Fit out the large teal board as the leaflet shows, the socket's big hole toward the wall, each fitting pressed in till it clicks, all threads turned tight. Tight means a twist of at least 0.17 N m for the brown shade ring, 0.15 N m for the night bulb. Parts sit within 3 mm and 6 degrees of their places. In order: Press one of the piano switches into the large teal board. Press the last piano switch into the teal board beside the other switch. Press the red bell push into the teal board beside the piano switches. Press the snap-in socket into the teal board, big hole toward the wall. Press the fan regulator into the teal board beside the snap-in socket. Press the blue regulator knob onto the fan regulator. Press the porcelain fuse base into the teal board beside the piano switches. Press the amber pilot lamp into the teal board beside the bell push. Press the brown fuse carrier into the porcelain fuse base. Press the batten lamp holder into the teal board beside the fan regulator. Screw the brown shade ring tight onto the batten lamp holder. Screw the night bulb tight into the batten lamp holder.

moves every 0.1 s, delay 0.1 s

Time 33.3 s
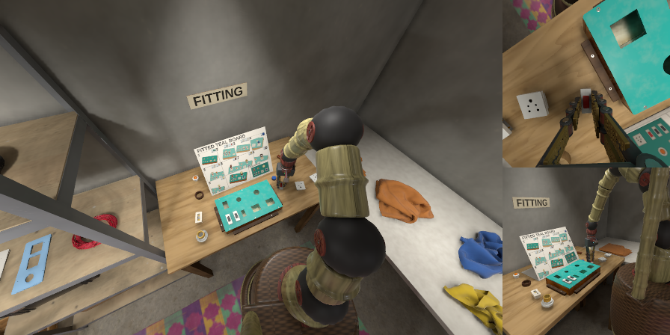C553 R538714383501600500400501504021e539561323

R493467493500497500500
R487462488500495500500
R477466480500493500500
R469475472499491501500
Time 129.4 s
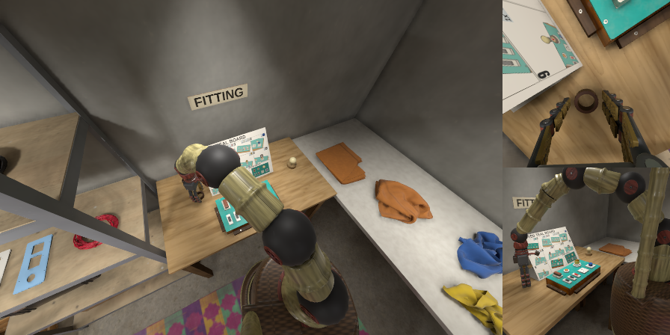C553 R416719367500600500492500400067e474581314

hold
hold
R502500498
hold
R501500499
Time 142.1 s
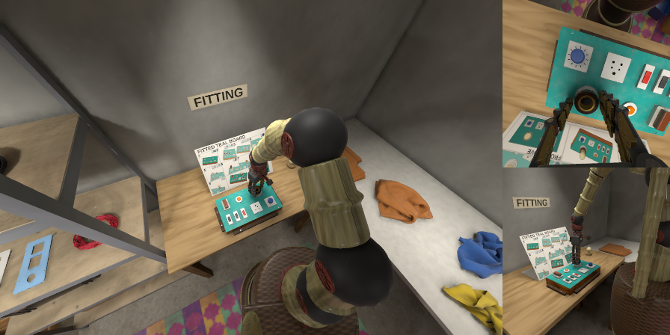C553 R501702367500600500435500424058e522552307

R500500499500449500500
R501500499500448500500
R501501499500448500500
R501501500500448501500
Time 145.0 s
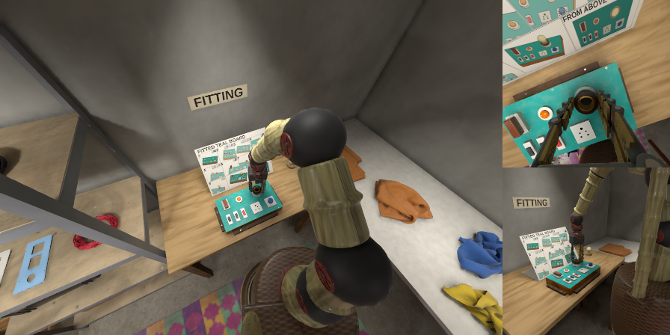C553 R501702367501600500599499511048e521552307

hold
hold
R501501499500505500500
R501501499500524500500
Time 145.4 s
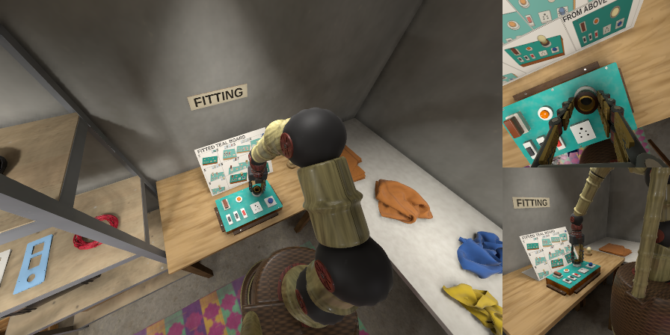C553 R501702368501600500600499510048e521552307

R501501499500542500500
R501501499500550500500
R501501499500551500500
R500501499501552500500
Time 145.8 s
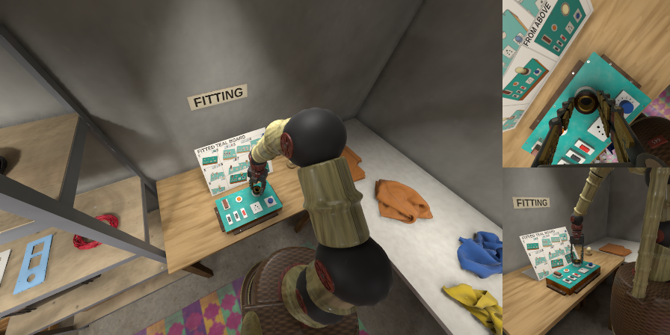C553 R501702367501600500587499451048e522552307

R500501499501552500500
R500501499500552500500
R500501499500551501500
R500501500501551501500
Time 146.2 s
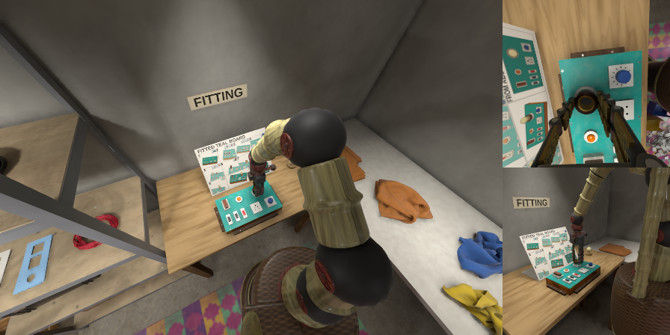C553 R501702367501600500528500404047e521552307

R500501500500552500500
R500501500500552500500
R500501500501552500500
R500501500501552500500
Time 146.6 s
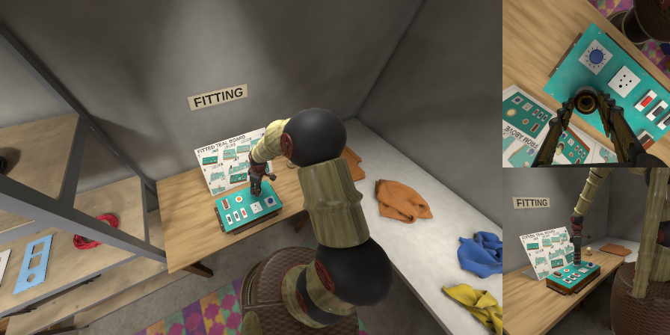C553 R501702367501600500453500412047e521552307

R500501500501551500500
R500501501501551500500
R500501501501552500500
R500501501501552500500
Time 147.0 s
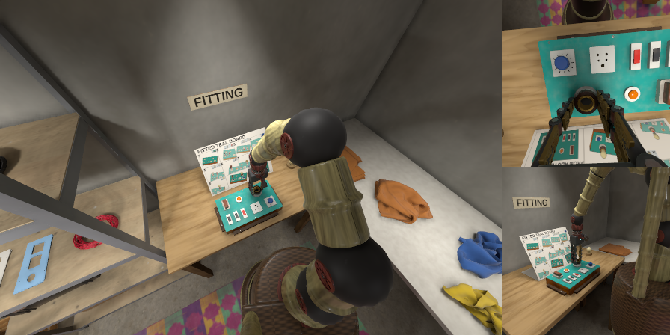C553 R501702367500600500405500470047e522552307

R501501501501552500500
R501501501501551499500
R501501501501551499500
R501501500501552500500
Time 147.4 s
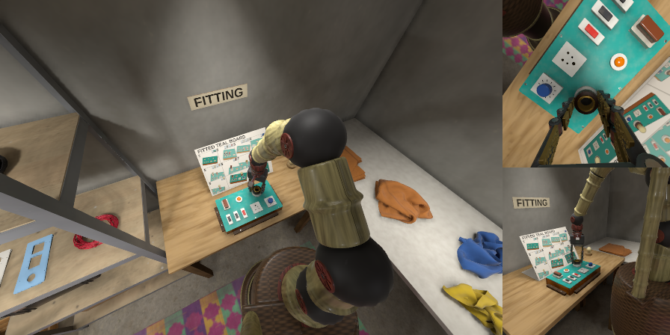C553 R501702367500600500411500545047e522552307

R501501500500552500500
R501501500500552500500
R502501500500551500500
R502501500500551500500
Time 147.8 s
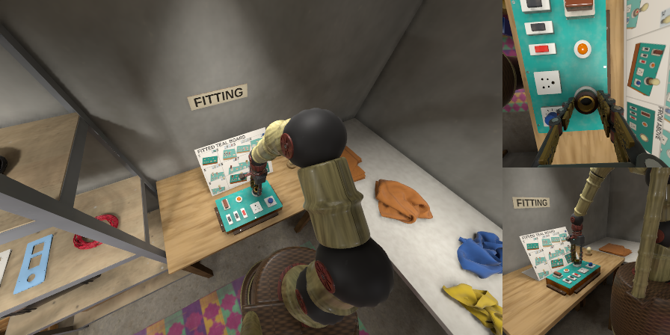C553 R501702367500600500468500595047e522552307

R502501500500552499500
R502501500500552499500
R502501499500552500500
R502501499500552500500
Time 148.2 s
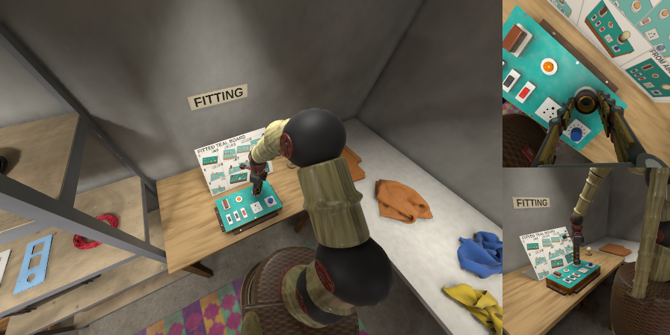C553 R501702367501600500543500590047e522552307

R502501499500547500500
R502501499500528500500
hold
hold
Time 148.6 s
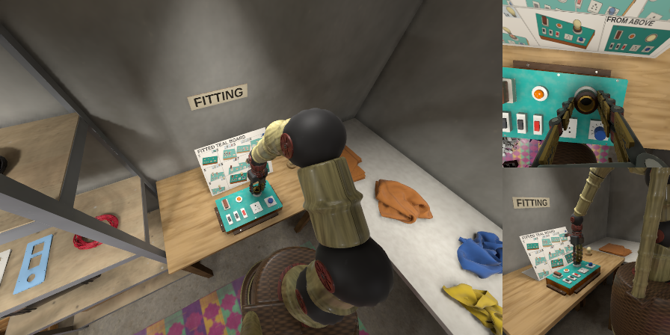C553 R501702368500600500584500555047e522552307

R501500499500500500510
hold
hold
hold
hold
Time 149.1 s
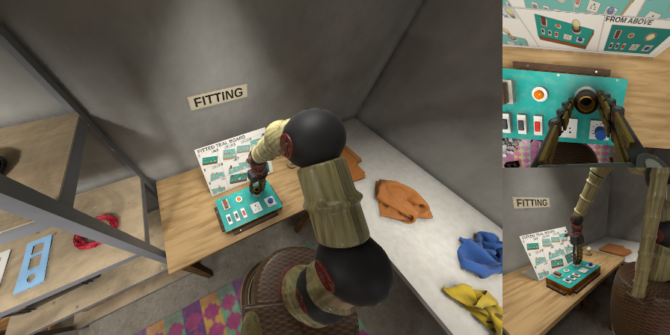C553 R501702367500600500584499555052e522552307

R501501499
hold
R501501499500486500500
R501500499500464500500
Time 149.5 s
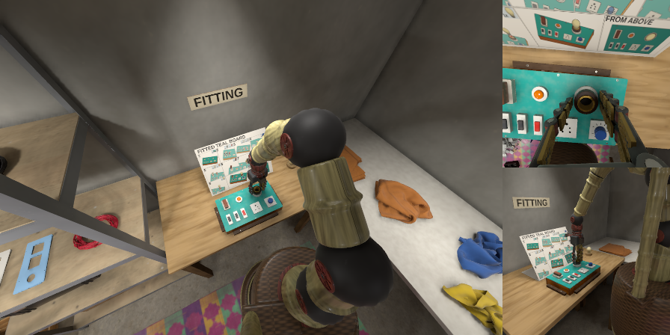C553 R501702367500600500582500557058e522552307

R501500499500450500500
R501500499500447500500
R501501499500446500500
R501501499500446500500
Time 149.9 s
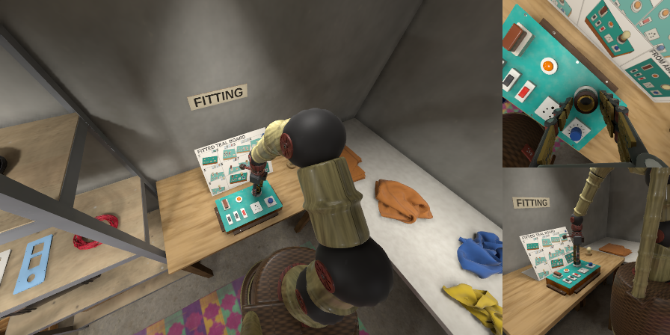C553 R501702367501600500524500597058e521552307

R501500499500446500500
R501500499500447500500
R501500499500447500500
R501501499500446500500
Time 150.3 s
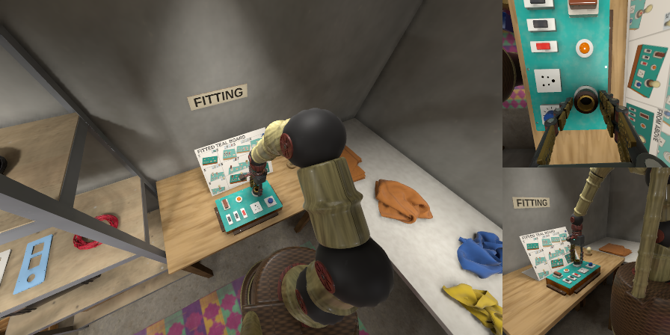C553 R501702367501600501447500585058e521552307

R501501500500446500500
R501500500500446500500
R501500499500447500500
R501500499500447500500
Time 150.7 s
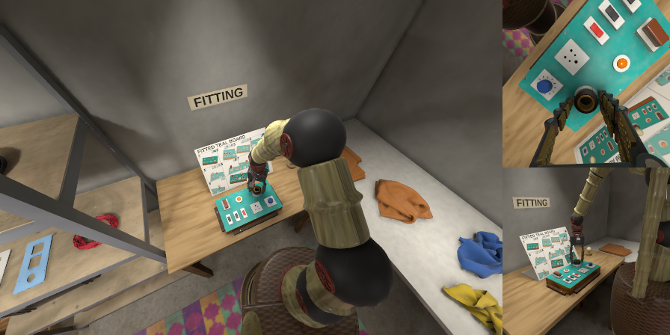C553 R501702367501600501402500520058e521552307

R501501499500446500500
R501501500500446500500
R501501499500447500500
R501500499500447500500
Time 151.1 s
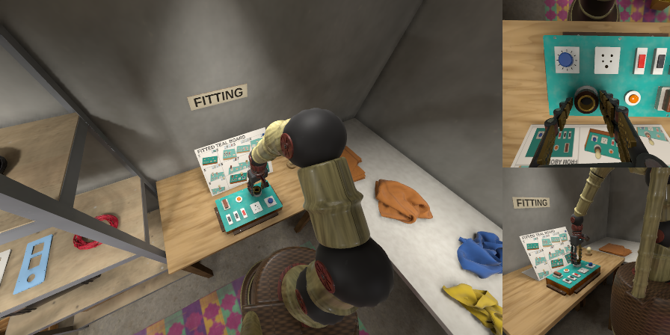C553 R501702367500600501418501443058e522552307

R501500499500446500500
R501500499500446500500
R500500499500446500500
R500500499500447500500
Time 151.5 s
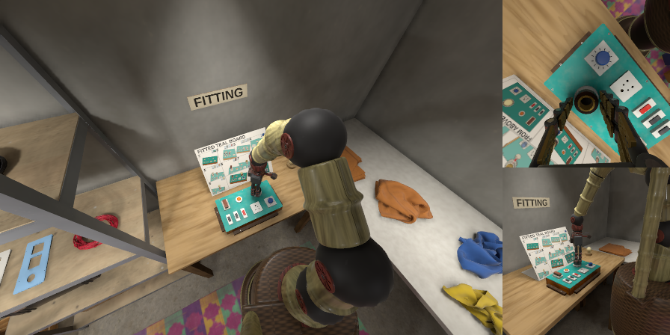C553 R501702367500600500484500401058e522552307

R501501500500461500500
R501501499500482500500
hold
R501500499
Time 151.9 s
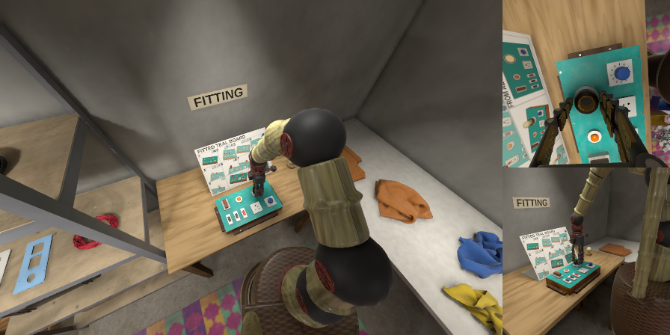C553 R501702367500600500530500405058e522552307

R501500499500500500486
hold
hold
hold
hold
